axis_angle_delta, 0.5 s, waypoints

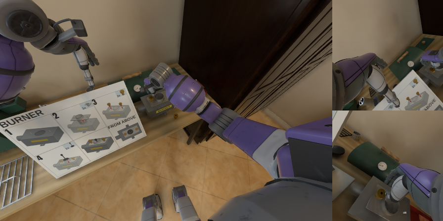R 553 -46 110, 1 0 -100, 97 24 1, 18, tips 9 38 120, 24 72 125, 6 71 125, -10 40 66. L 493 141 333, 0 0 -100, -100 0 0, 96, tips 15 12 123, 21 -106 124, 4 -106 125, -13 -107 122. Base. Head -14 56. Camera 117 -18 580, 54 -14 -83, -25 -97 0

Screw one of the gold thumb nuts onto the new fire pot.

right position: -0.4 1.9 -0.3; rotation: -0.21 0.84 0.50 0.5; gripper: 4.3; thumb: 0.3 -2.5 0.5; index: 0.0 0.0 0.0; middle: 0.0 0.0 0.0; ring: 0.0 0.0 0.0
left position: -0.1 0.0 0.0
base: 0.0 0.0 0.0
